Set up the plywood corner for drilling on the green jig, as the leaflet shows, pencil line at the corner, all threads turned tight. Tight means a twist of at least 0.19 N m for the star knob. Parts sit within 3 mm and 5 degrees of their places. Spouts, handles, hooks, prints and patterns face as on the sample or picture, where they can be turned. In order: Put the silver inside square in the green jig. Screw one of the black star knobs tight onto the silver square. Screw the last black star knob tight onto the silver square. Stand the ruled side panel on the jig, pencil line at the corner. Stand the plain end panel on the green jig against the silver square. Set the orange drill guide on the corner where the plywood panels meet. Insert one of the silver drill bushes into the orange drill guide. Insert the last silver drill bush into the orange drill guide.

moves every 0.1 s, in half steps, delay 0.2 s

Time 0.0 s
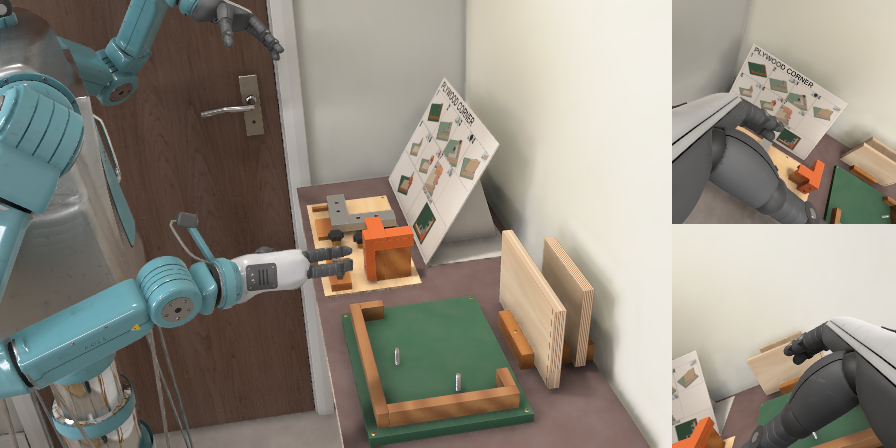C529 R480640476535537586594489467096t515488623i521606624m504606625e373635417 L457596591543550425432463436096t515512623i521394624m504394625e374617631

hold
B501498496
B502491486
B504482473
B506474459
B507467448
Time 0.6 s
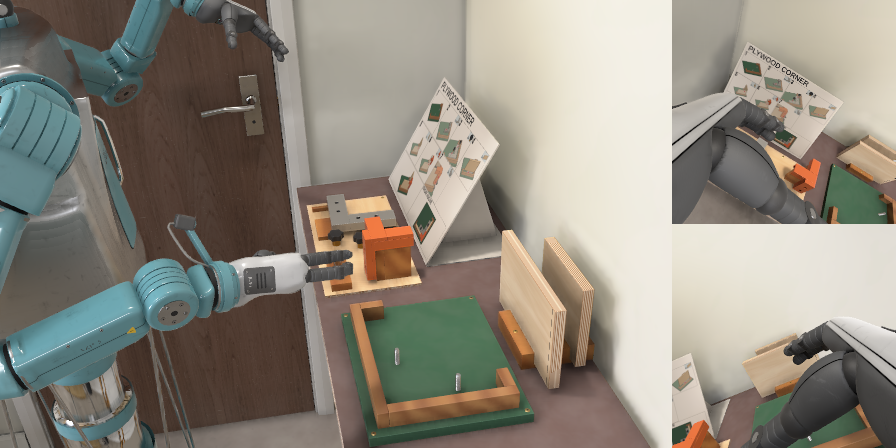C529 R480640469539538584592489463096t515488623i521606624m504606625e371635413 L462596585540550423429463440096t515512623i521394624m504394625e382617628

B508461440
B508457433
B508455429
B508454428
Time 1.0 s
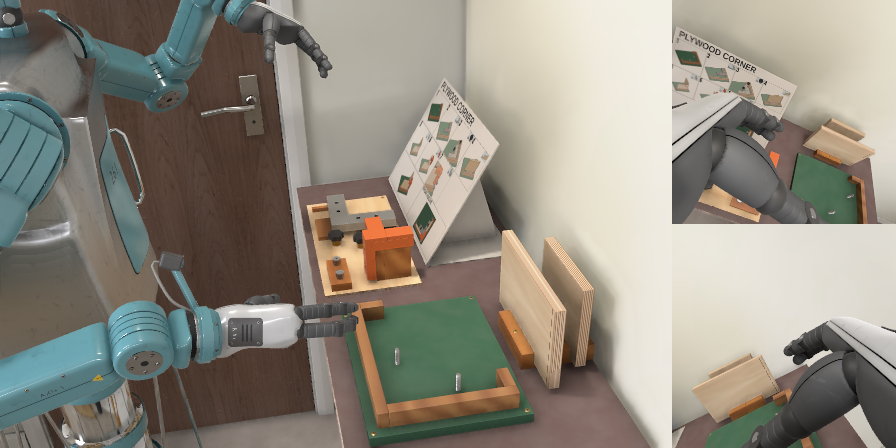C529 R480640435553538576584489447096t515488623i521606624m504606625e363635400 L484596552525550417420463453096t515512623i521394624m504394625e412617609

B509455430
B508458435
B507463442
B506469450
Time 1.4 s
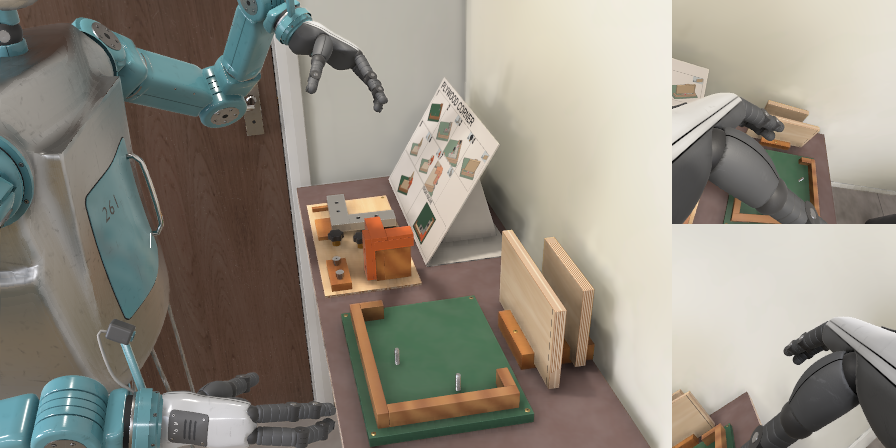C529 R472640395568538563570489430096t515488623i521606624m504606625e350635387 L501596508506550414411463472096t515512623i521394624m504394625e444617580

B505476461
B504484474
B502493488
hold
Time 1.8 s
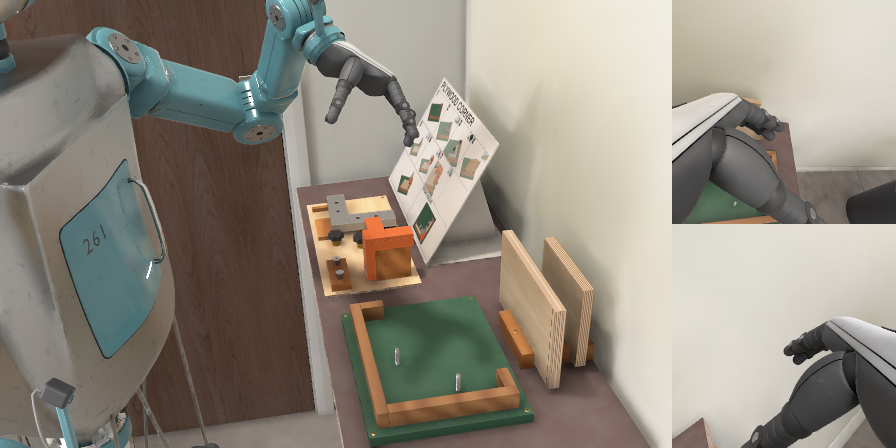C529 R463640373576537554561489421096t515488623i521606624m504606625e342635381 L506596482496550414409463483096t515512623i521394624m504394625e458617561

hold
hold
hold
hold
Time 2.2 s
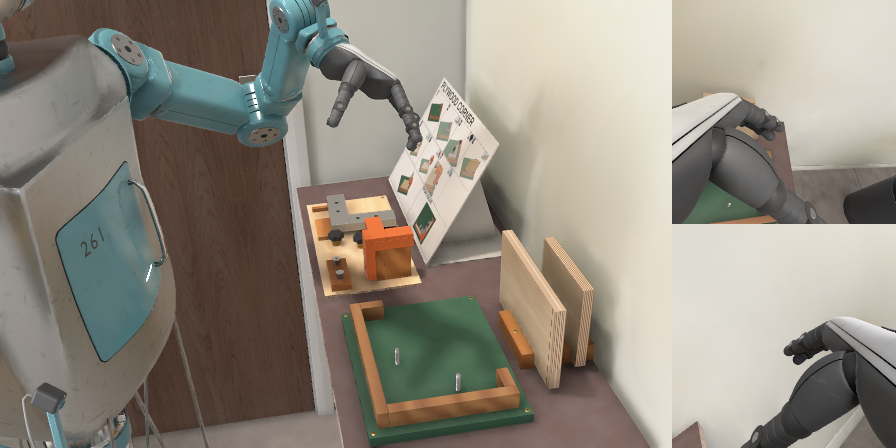C529 R463640373576537553561489421096t515488623i521606624m504606625e341635381 L506596482495550414408463484096t515512623i521394624m504394625e459617561

hold
R509502511498494501500t500501500i500499500m500499500 L498510517503500500500t500499500i500501500m500501500
R518506522497486503500t500506501i500494501m500493500 L495520535508500501500t500494501i500506501m500507500
R531508534497476505500t500512501i500489501m500488500 L493534558514500501500t500489501i500511501m500512500
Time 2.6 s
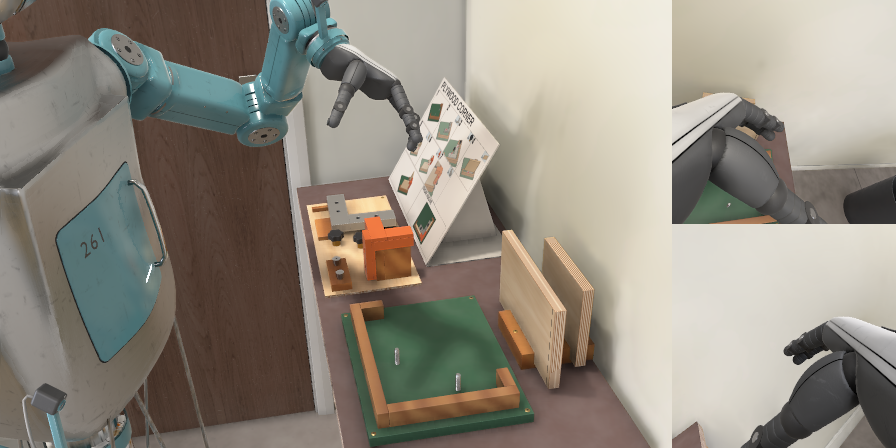C529 R464640374575538554562489422096t515488623i521605624m504606625e342636380 L506596483495551414408463483096t515512623i521395624m504394625e458618561

R538510544495470507500t500515501i500486501m500488500 L491544574518500500500t500486501i500514501m500512500
R543512550494466505500t500513500i500488500m500488500 L488550584521500501500t500494500i500505500m500501500
R544512554495466507500t500512500i500489500m500488500 L485552587521500501500t500488501i500506501m500503500
R547512555493466508500t500513500i500489500m500488500 L487552588521498501500t500498500i500501500e431502535
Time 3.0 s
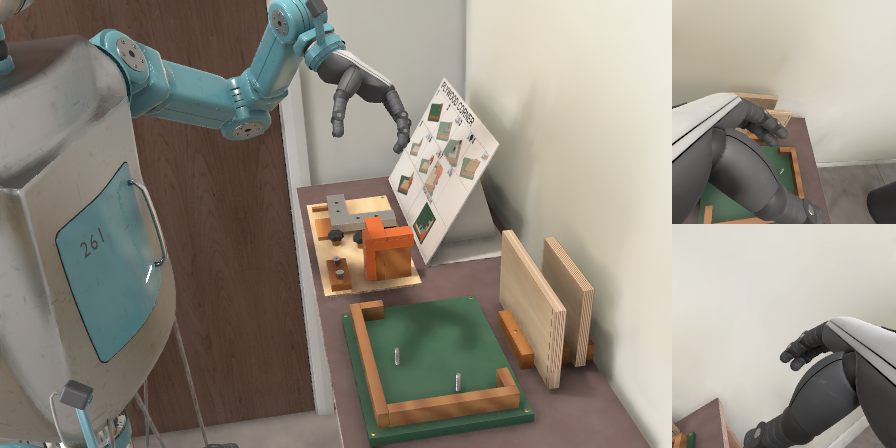C529 R471642383561543567577489437072t515504624i521590626m504592625e351637367 L504605498495561421409465479076t515498624i521408626m504406625e447617571

R547512555493464508500t500513500i500489500m500488500 L488554587524498501500t500498500i500503500m500505500e438506525
R547512555493464508500t500511500i500488500m500488500 L488554587524500501500t500500499i500498500m500501500e440510518
R546512553495464507500t500502500i500497500m500498500 L488554587523500502500t500484499i500508500m500505500
R544512554494466505500t501516497i500489498m500494499 L488554590521500501500t500501500i500500499m500502500
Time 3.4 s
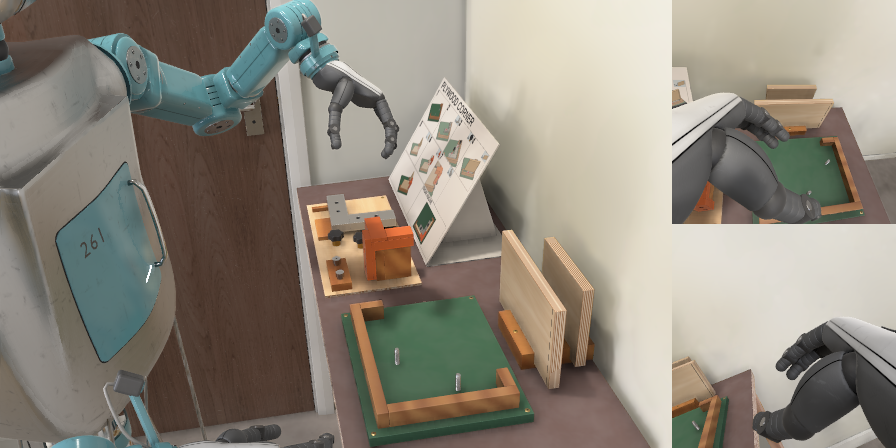C529 R480645395540549578591492459043t515518624i521576626m504577625e368637353 L502617517496573431409469473070t515495625i521410626m504408625e432618577

R547512555492466506500t500501500i500497500m500496500 L488552587521500501500i500500499m500502500
R548514556493464508500t500507499i500493499m500495499 L488552587523498502500
R547512555495464507500t501517495i499487497m500492498 L488554587523498502500
R544512554495466507500t500497500i500502500m500500501 L488554587524500501500
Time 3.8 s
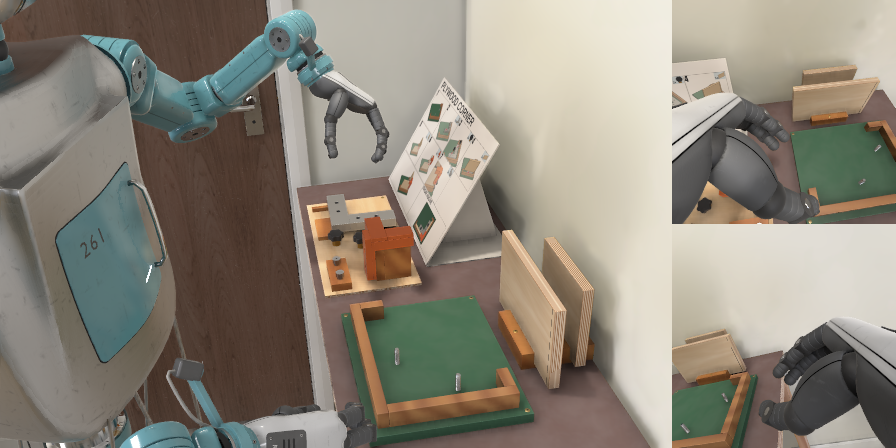C529 R489648407516554583599495484030t515525624i521569625m504571625e389636347 L499629536495582443409473468068t515494625i521411625m504411625e421621578

R542510551494470505500m500502501 L488554587523500500500
R533508540495476504500t499488503 L488554587523498500500
R523504528497482503500 L488554587523498502500
R511502514 L488552587523500502500
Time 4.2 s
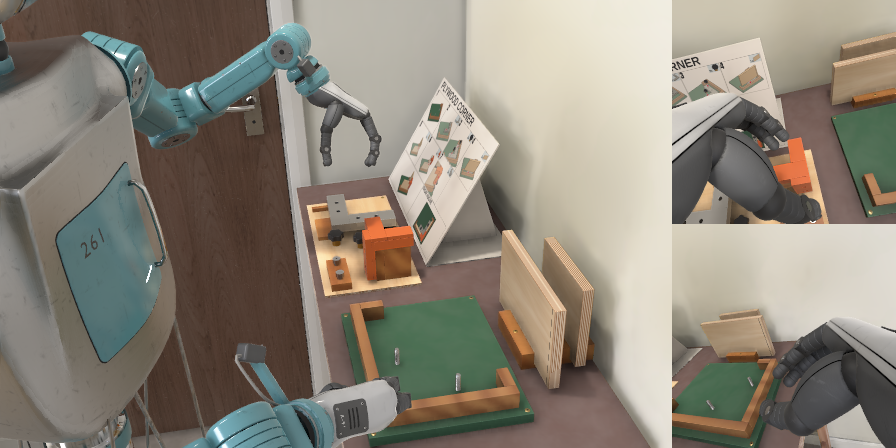C529 R497651418495557582600499507032t515524624i521570625m504571625e408636352 L497641555495590457410478463069t515495625i521411625m504411625e412623577

L487554585521500501500
L485556587523498500500
L488554587524498501500
L488554587523500502500
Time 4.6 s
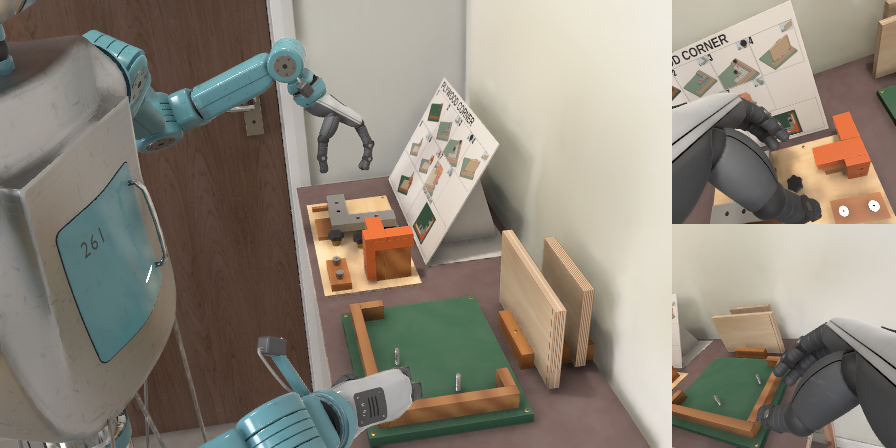C529 R498651420491557581599500511034t515522625i521571625m504571625e411636353 L494652575495596472410483460069t515495625i521411625m504411625e405624576

L488556587521500501500
L487558583521498501500
L488562577521498501500
L491572562517500499500
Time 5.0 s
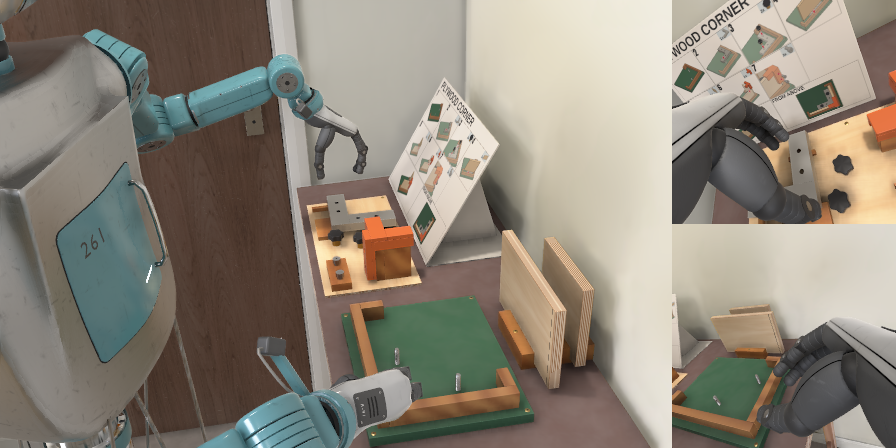C529 R498651420492557581599500510034t515522625i521571625m504571625e411636353 L492664594494599487410489457069t515495625i521411625m504411625e402624576

L494580543513500500500
L498568523
L499548508
L500526500
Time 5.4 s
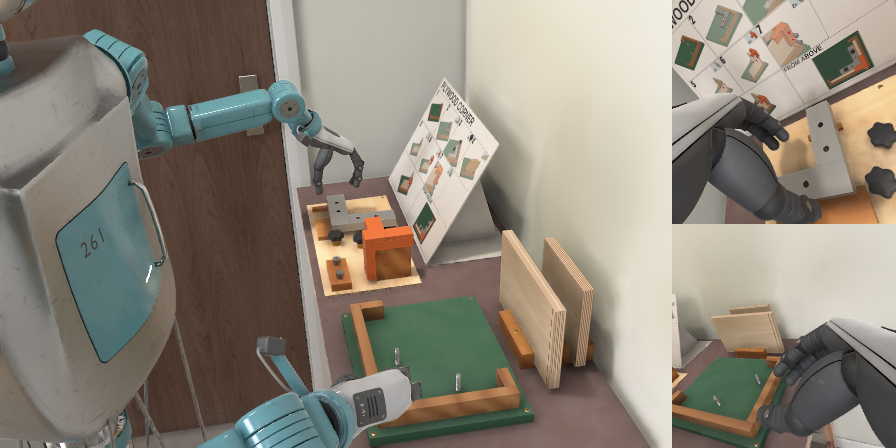C529 R498651420492557581599500510034t515522625i521571625m504571625e411636353 L490680604493600496410492456069t515495625i521411625m504411625e403627574

hold
L500500500
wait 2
L500500500
L500502500t500498500i500504500m500503500
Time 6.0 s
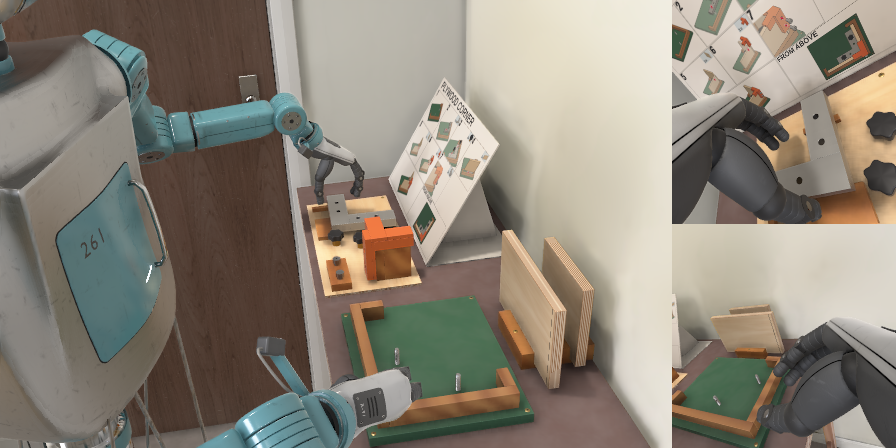C529 R498651420492557581599500510034t515522625i521571625m504571625e411636353 L490683604494600497410493456069t515495625i521411625m504411625e403628573

L498516501t500496500i500506500m500505500
L497532503502498499500t500496500i500506500m500505500
L498540504t500496500i500506500m500505500
L500542503500498500500t500496500i500505500m500505500
L500540500t500496500i500505500m500505500
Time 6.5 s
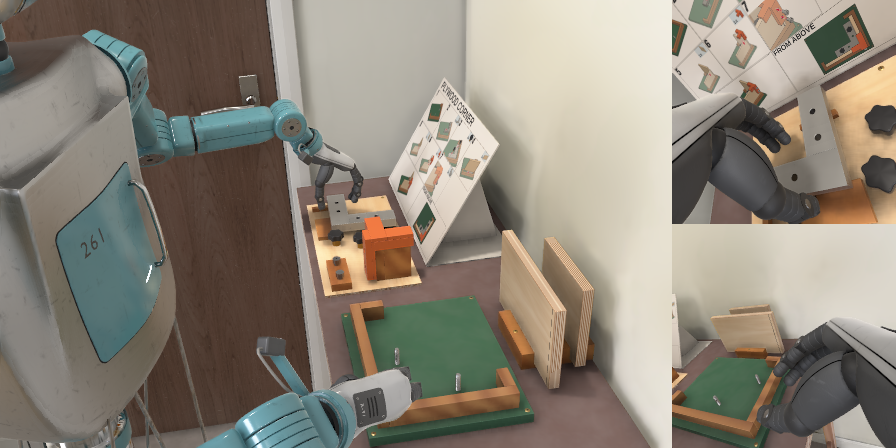C529 R498651420492557581599500510034t515522625i521571625m504571625e411636353 L490688605494600497411493455059t515491625i521418625m504416625e403630571

L500534500500498500500t500496500i500505500m500505500
L500522500t500496500i500505500m500505500
L500516500t500496500i500505500m500499500
Lt500496500i500504500m500498500
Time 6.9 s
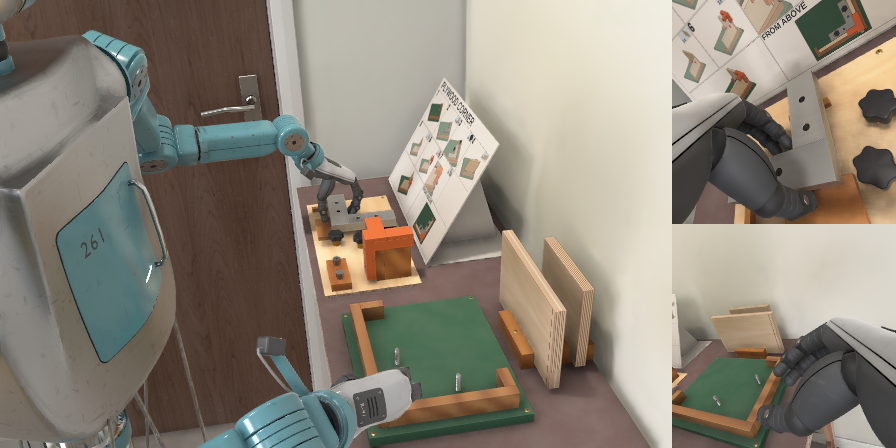C529 R498651420492557581599500510034t515522625i521571625m504571625e411636353 L490695605494600497411493454049t516487625i521424625m504422625e405632570

Lt500495500i500504500
L500500500t500501500i500504500
Li500504500
Lt500498500i500501500m500501500
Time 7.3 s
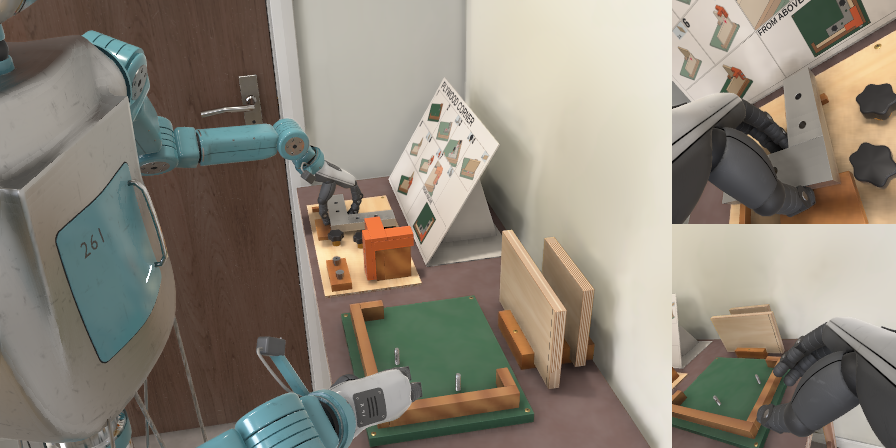C529 R498651420492557581599500510034t515522625i521571625m504571625e411636353 L490696605494600497411493454045t515484625i521428625m504420625e406632569

Lt501485498i500506499m500505499
Lt502473494i500513496m500508498
Lt502468491i499519494m500510498
Li499520494m500510498
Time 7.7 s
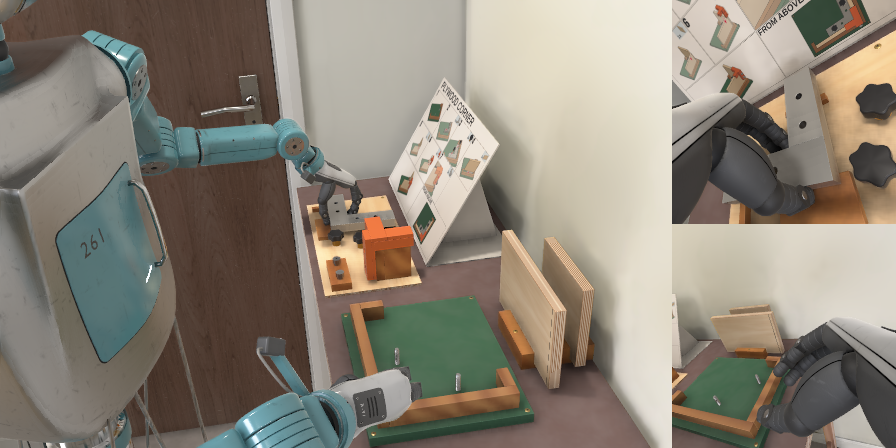C529 R498651420492557581599500510034t515522625i521571625m504571625e411636353 L490697605494600497411493454040t515481624i521430625m504422625e405632569

L500496500t503469491i499522493m500512497
L500478500t502473493i500520495m500510498
L500454497t502479495i500516496m500508498
R500500500 L506426482t502475494i499518495
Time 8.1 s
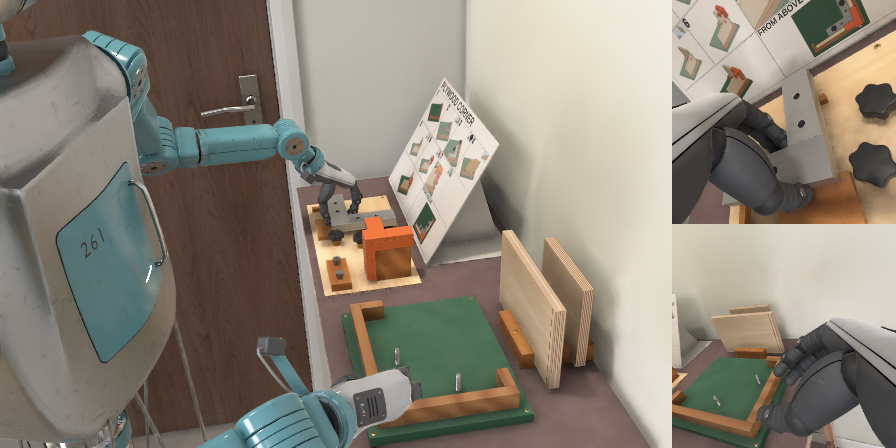C529 R498651420492557581599500510034t515522625i521571625m504571625e411636353 L490696605493600497411493454039t515480624i521430625m504423625e405632570

L508404462t502472492i499520493m500510497
L510404440500500497500t502469491i499522493m500511497
L514414425
L514422416e500496503
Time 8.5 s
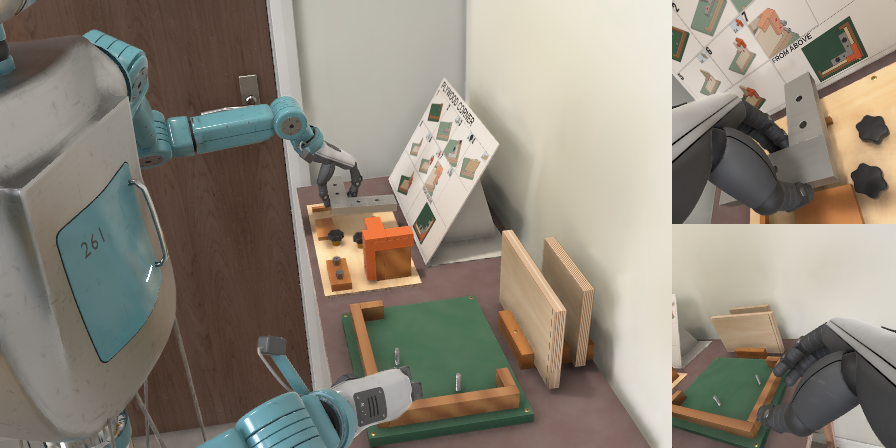C529 R498651420492557581599500510034t515522625i521571625m504571625e411636353 L491679597494600497411493454039t516480624i521430626m504423625e402629572

L515426413e509496505
L517436406e518500503
L519446402500500497500e527506499
L519460397e535510495
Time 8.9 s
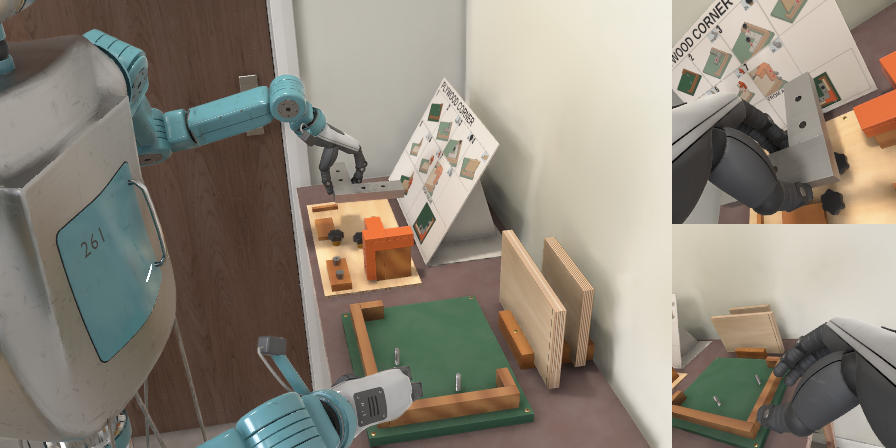C529 R498651420492557581599500510034t515522625i521571625m504571625e411636353 L494664579494600497411494454038t516480624i520430626m504423625e403629572

L520476394499502498500e541514490
L520492391e546520483
L520504391497500497500e547526475
L517514391
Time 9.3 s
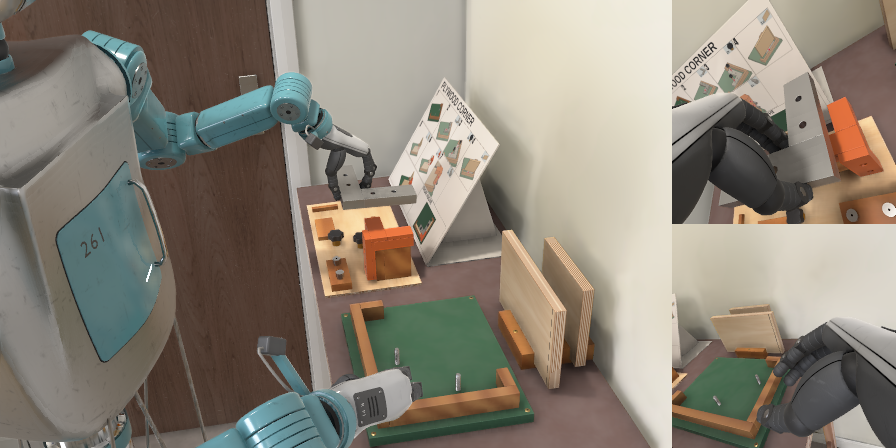C529 R498651420492557581599500510034t515522625i521571625m504571625e411636353 L498659557495600497411494455038t516480624i520430626m504423625e412632570

L518518392
L518520392
L518520392500502497500
L518520392
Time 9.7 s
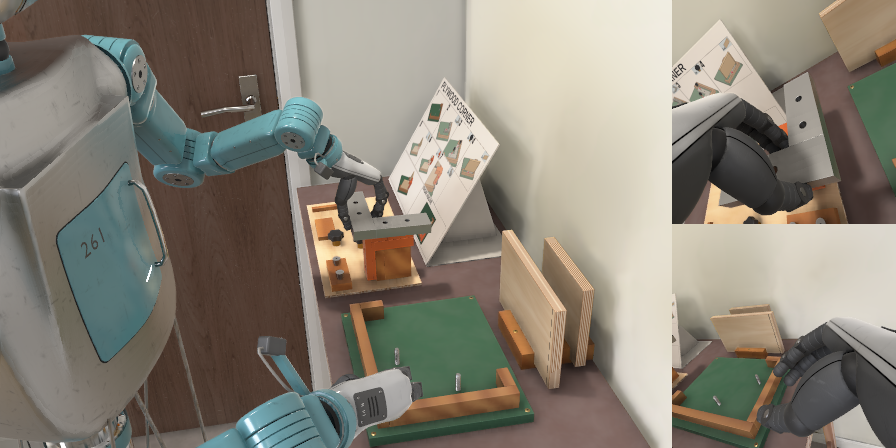C529 R498651420492557581599500510034t515522625i521571625m504571625e411636353 L502664534496600496411495454038t516480624i520430626m504423625e423639561

L518518392
L520518391
L518520392497500497500
L518520392
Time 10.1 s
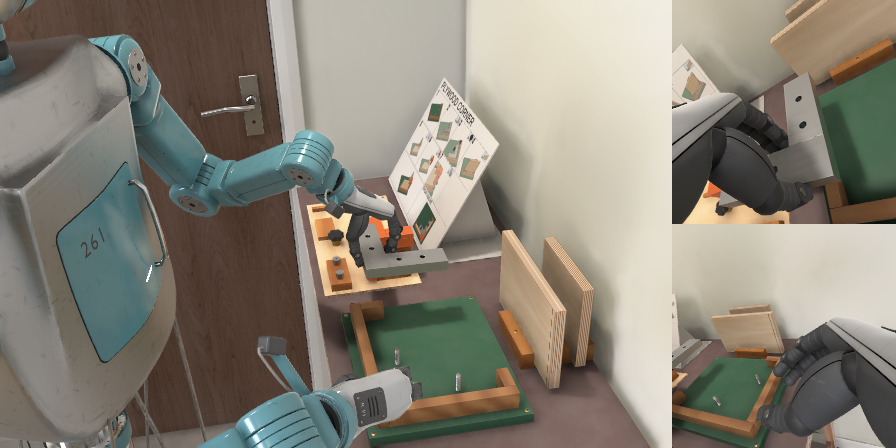C529 R498651420492558581599500510034t515522625i521571625m504571625e411636353 L506669511496600497411495455038t516480624i520430626m504423625e432646545

L518520392
L518518392500500497500t501470491i500522492
L517520394e528500423
L514532403e521498434
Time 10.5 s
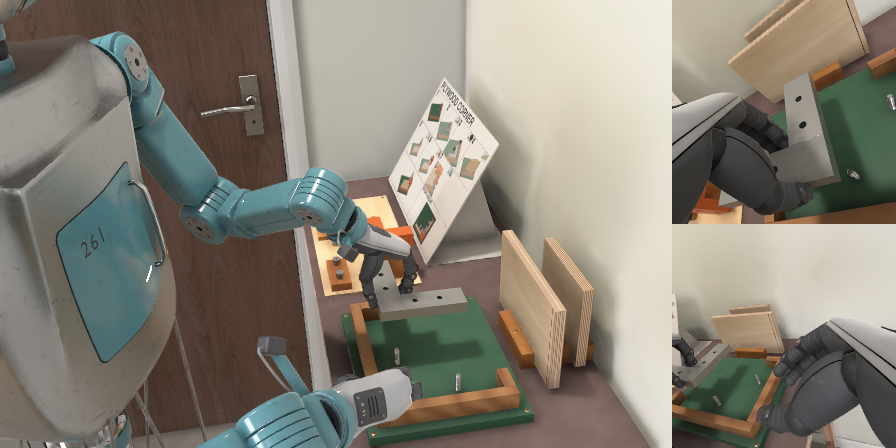C529 R498651420492557581599500510034t515522625i521571625m504571625e411636353 L510674488497600496411496455038t516480624i521430626m504423625e439648527

L513544420
L508548450
L504540479
L500524497
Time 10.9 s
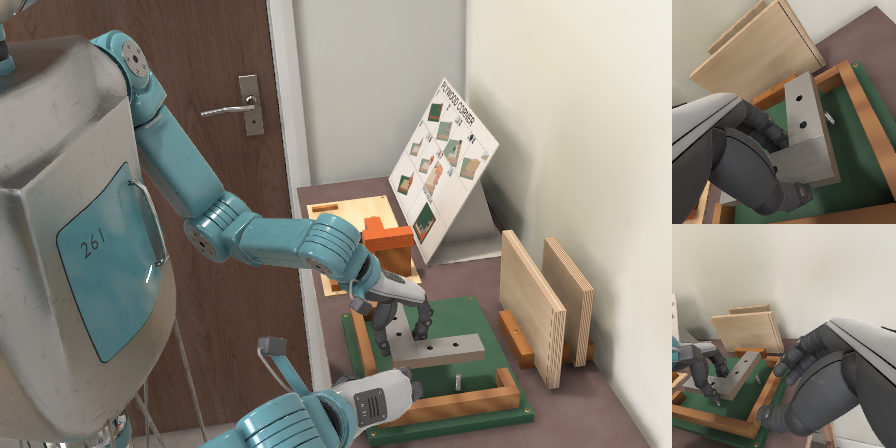C529 R498651420492557581599500510034t515522625i521571625m504571625e411636353 L513683471498600496411496455038t515480624i521430625m504423625e442648515

hold
hold
hold
L498496501500502497500
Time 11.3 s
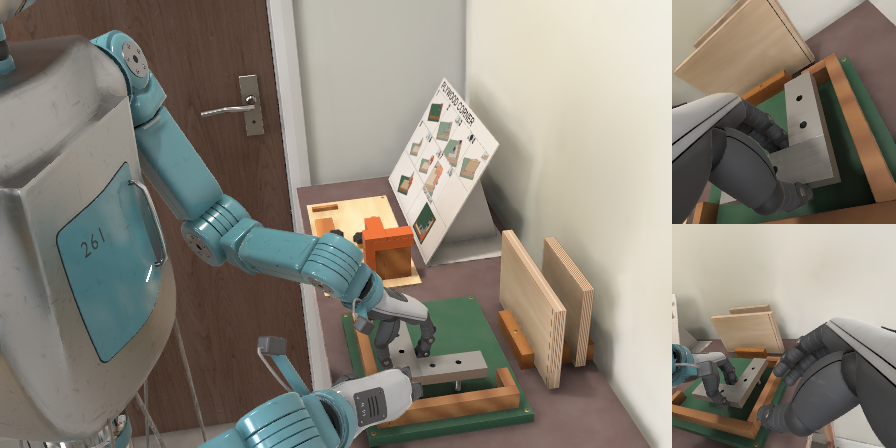C529 R498651420492557581599500510034t515522625i521571625m504571625e411636353 L513686470498600496411496455038t515480624i521430625m504423625e441648514

hold
L500498500497498497500e500500510
L499500498495496494500e501500514
L499504498
L497506500e504498512
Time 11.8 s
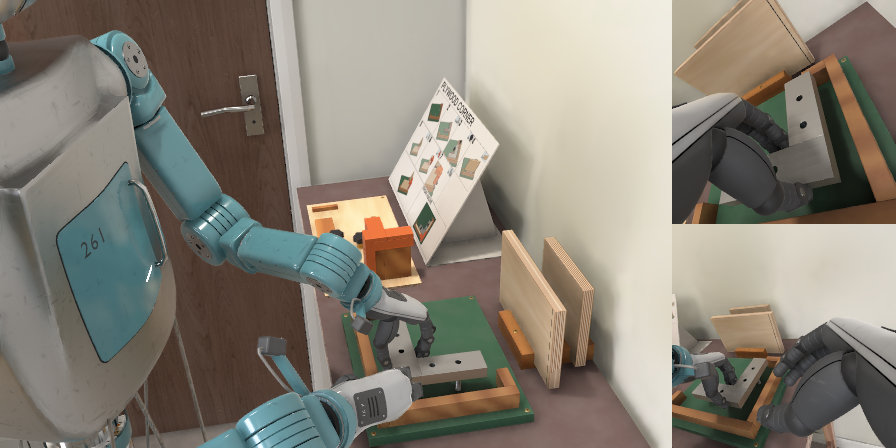C529 R498651420492557581599500510034t515522625i521571625m504571625e411636353 L513687470499600494411497454038t515480624i521430625m504423625e441648516

L498508501e506496511
L501506502
L500506500
L500506500
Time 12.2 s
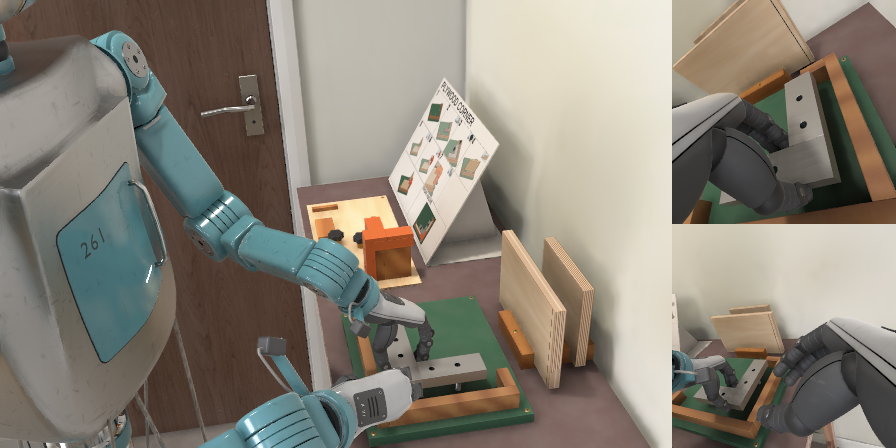C529 R498651420492557581599500510034t515522625i521571625m504571625e411636353 L512689470501600493411498454038t515480624i521430625m504423625e442648518

L500506500
L500506500
L500506500
L500508500
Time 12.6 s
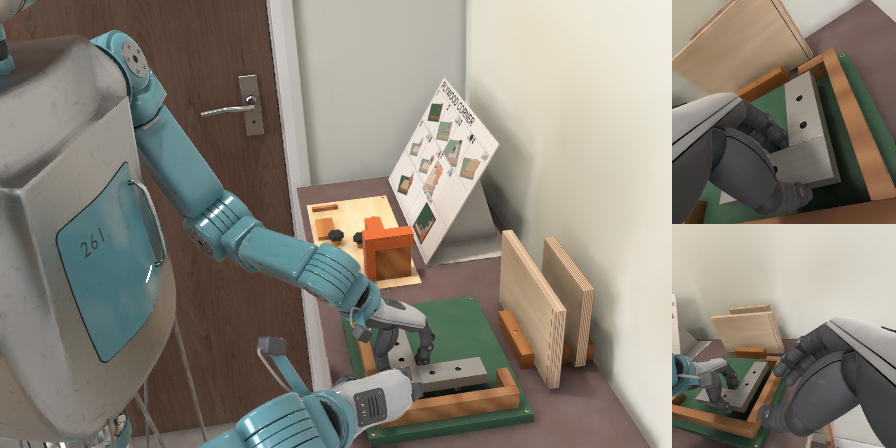C529 R498651420492557581599500510034t515522625i521571625m504571625e411636353 L513691470501600493411497454038t515480624i521430625m504423625e442648518

L500508500
L500506500
L501506502
L501506502
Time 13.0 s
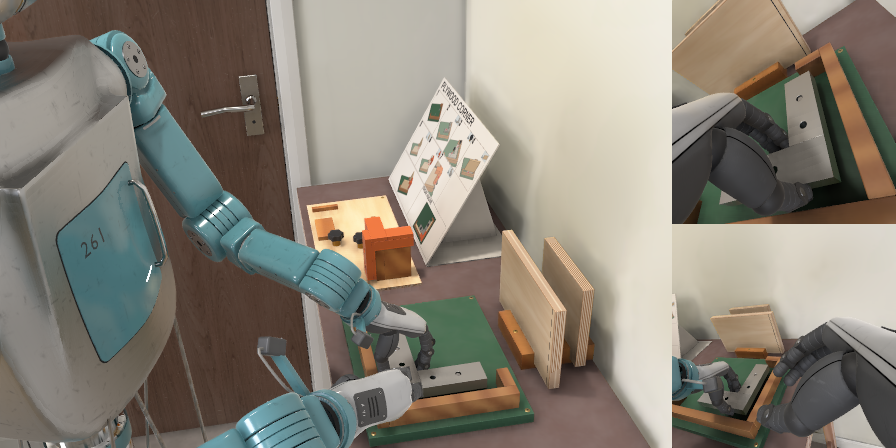C529 R498651420492557581599500510034t515522625i521571625m504571625e411636353 L513693470501600493411497454038t515480624i521430625m504423625e441648517

L501506502
L501506502
hold
hold
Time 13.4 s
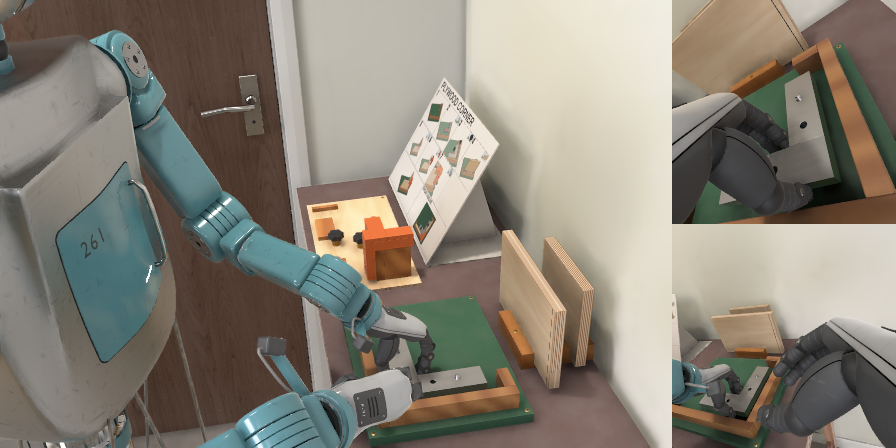C529 R498651420492557581599500510034t515522625i521571625m504571625e411636353 L513695471501600493411497454038t515480624i521431625m504424625e441649517

L501498502
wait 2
L501500502500500500500t501484497i500511497m500505499
L501498502t500499500i500500501m500501500
Lt500501500i500499500m500499500
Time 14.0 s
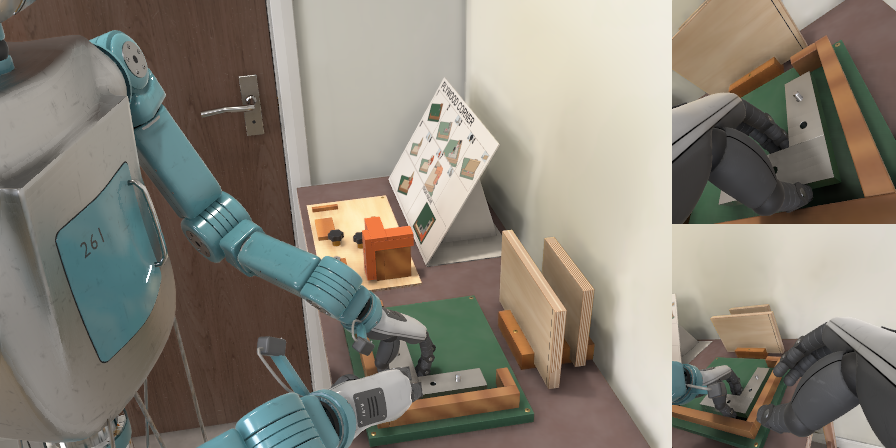C529 R498651420492557581599500510034t515522625i521571625m504571625e411636353 L513696471500600493411497454039t515481624i521431625m504424625e441648517

L501498502t500501500i500498500m500498500
L501496502t500501500i500498500m500497500
L501494502t500501500i500497500m500497500
L501478502t500504500i500490500m500495500
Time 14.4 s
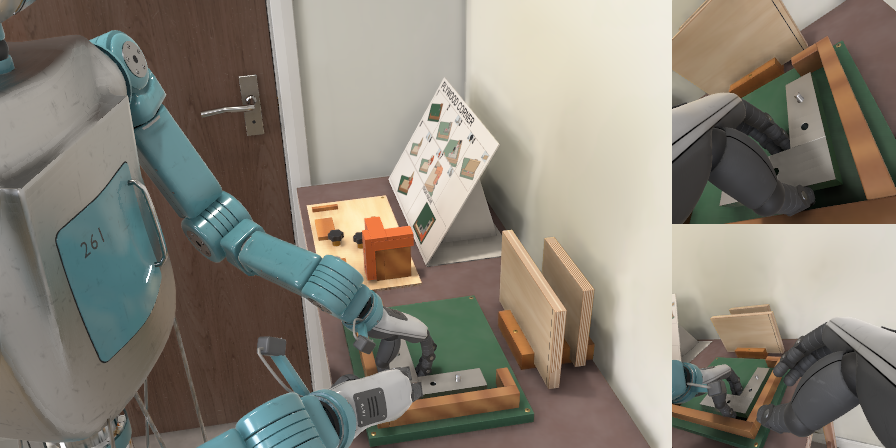C529 R498651420492557581599500510034t515522625i521571625m504571625e411636353 L513695471500600493411497454044t515485625i521429626m504421625e441648517

L497458505t500503499i500492499m500497500
L483444524494498499500m500501500e500498538
L467444548490496500500t500499500i500499500e485500564
L451462573486494501500e459504582
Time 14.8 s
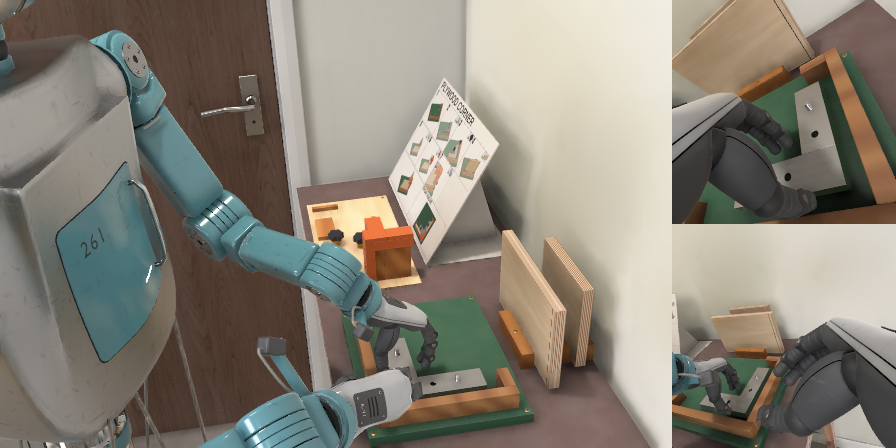C529 R498651419492557582599500510034t515522625i521571625m504571625e411636353 L512688473501600492412497453054t515488624i521420625m504418625e441648521

L441480586482494500500
L436492593480492501500
L436494596480492501500
L439494596480492501500
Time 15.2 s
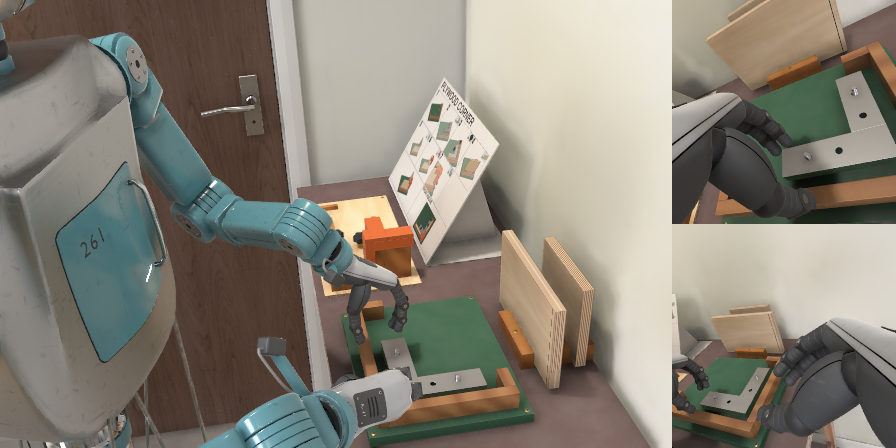C529 R498651420492557582599500510034t515522625i521571625m504571625e411636353 L500682490502598479414491450051t515486624i521420626m504420625e429648540

L440492598482492500500
L444494599484492500500e416442596
L451496602488492502500e424430590
L460496602494492502500e432426575
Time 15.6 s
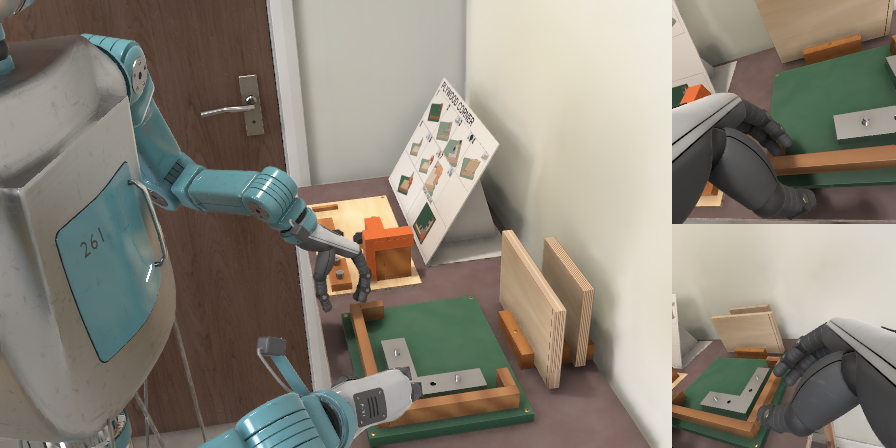C529 R498651420492557582599500510034t515522625i521571625m504571625e411636353 L488680510504594466417484447051t515486624i521420626m504420625e410640561

L469498605498490501500e441426561
L479500607504490502500
L487502611508490504500
L497504611514490504500
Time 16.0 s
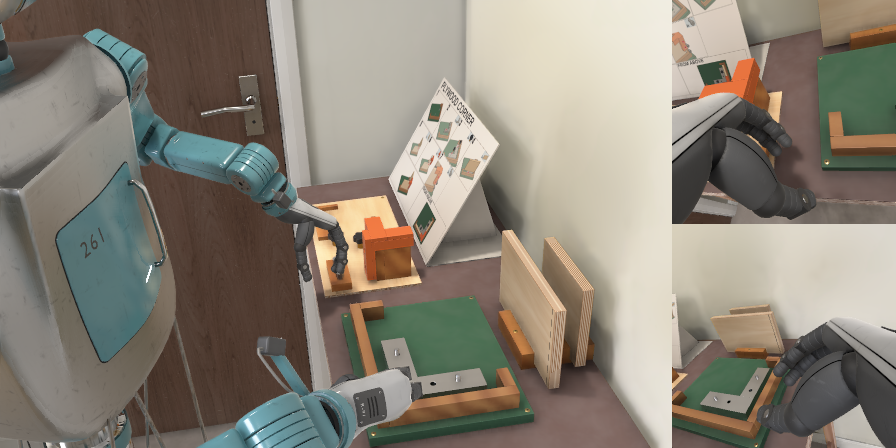C529 R498651420492557582599500510034t515522625i521571625m504571625e411636353 L481679532505593464420482442051t515486624i521420626m504420625e397624575

L506506609518492503500e492464522
L515508607521492504500e505472519
L519508606524492504500e515478516
L522508606527490504500e521484514
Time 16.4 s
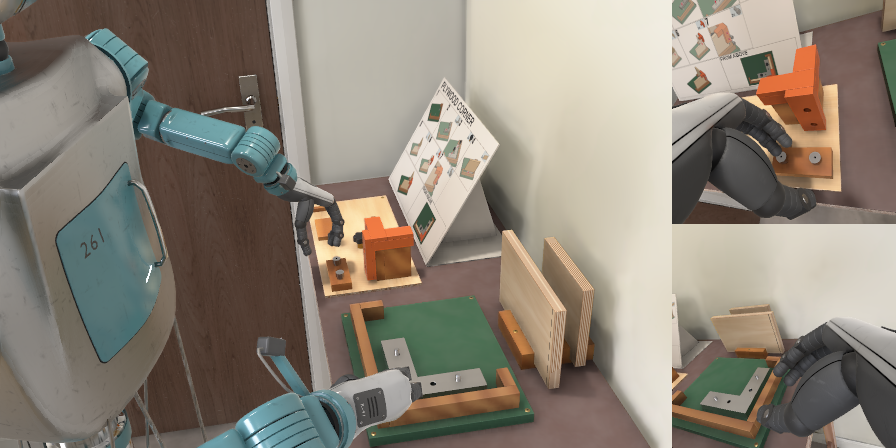C529 R498651420492557581599500510034t515522625i521571625m504571625e411636353 L482681556504597475425487436051t515486624i521420626m504420625e395616580

L522510603527490504500
L523518598524492504500
L520528585521494504500
L513538554515496503500
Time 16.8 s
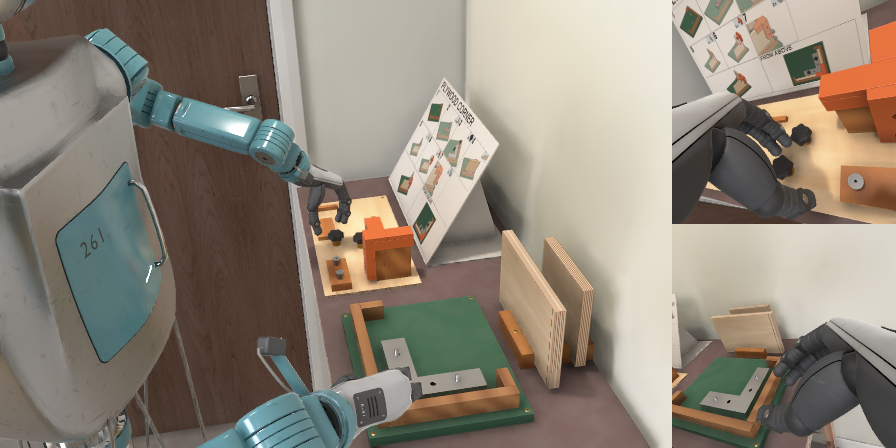C529 R498651420492557581599500510034t515522625i521571625m504571625e411636353 L487683578502600493429496429051t515486624i521420626m504420625e400613582

L505540525
L501526504e507508497
L500508500
hold
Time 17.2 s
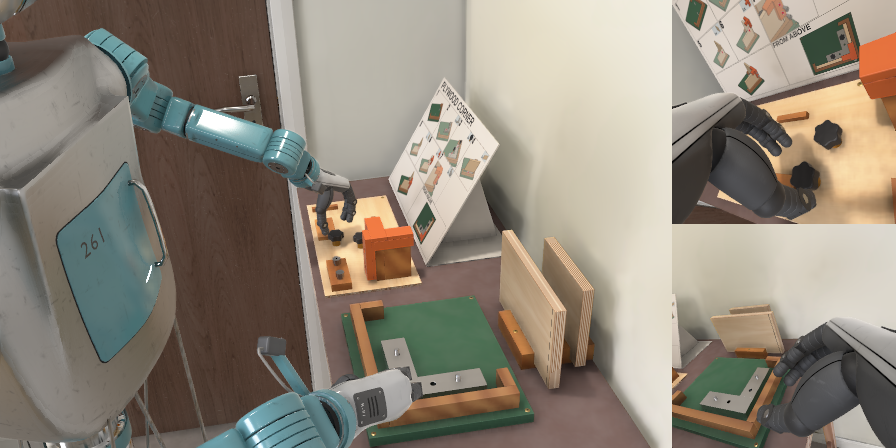C529 R498651420492557581599500510034t515522625i521571625m504571625e411636353 L488691586501600499431500428051t515486624i521420626m504420625e403616581

hold
L497514500t500495500i500505500m500505500
L497528500500498500500
L498530501501498502500i500505500m500505500
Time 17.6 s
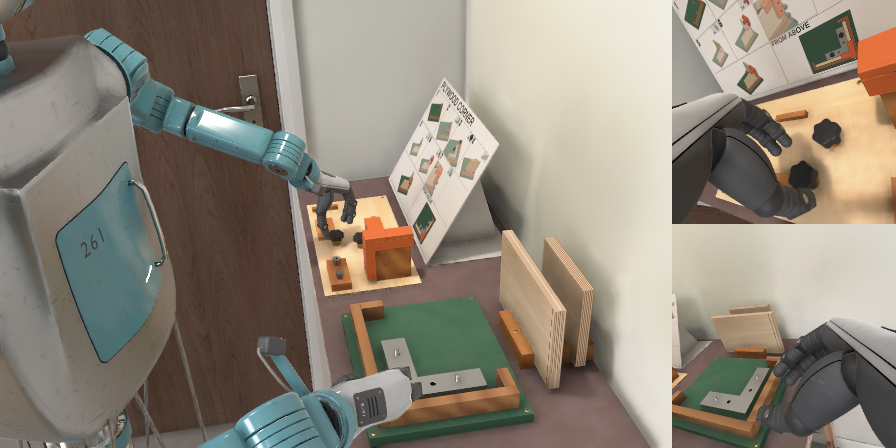C529 R498651420492557581599500510034t515522625i521571625m504571625e411636353 L488692586501600499431500428049t515485625i521421626m504421625e403616581

L500522500t500496500i500506500m500505500
L499512498t500496500i500506500m500505500
L502504499t500496500i500506500m500505500
Lt500495500i500506500m500505500
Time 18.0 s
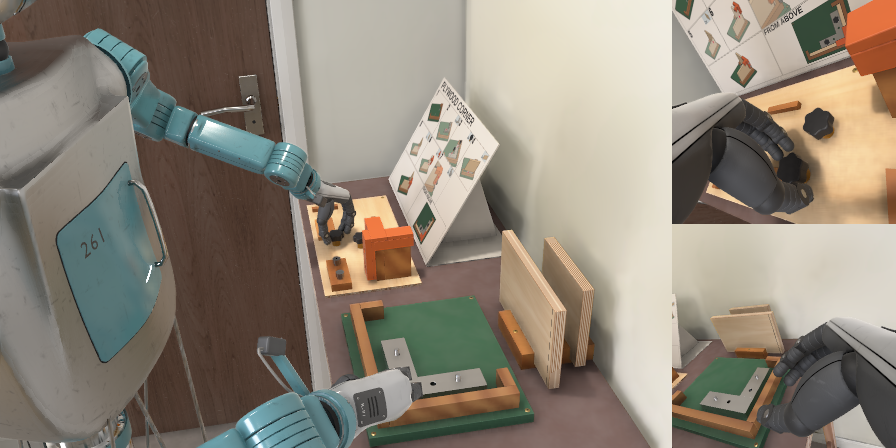C529 R498651420492557581599500510034t515522625i521571625m504571625e411636353 L488696586500600500431500427036t515480625i521429626m504428625e404620579

Lt500495500i500506500m500505500
Lt500495500i500506500m500505500
Lt500499500i500502500m500501500
Lt500492498i500505498m500502499
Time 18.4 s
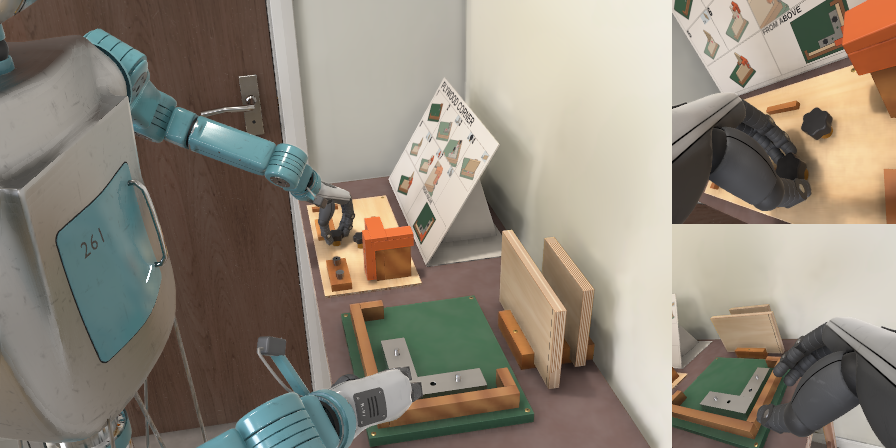C529 R498651420492557581599500510034t515522625i521571625m504571625e411636353 L488696586500600500431500427027t515477625i521435626m504434626e404620579

L498498501t501484496i500509497m500504498
L500482500t502479494i499513496m500506498
L499462493m500506498
L499450470502502493500t502480494i499514495m500507497
L496450441503504485500e471498496
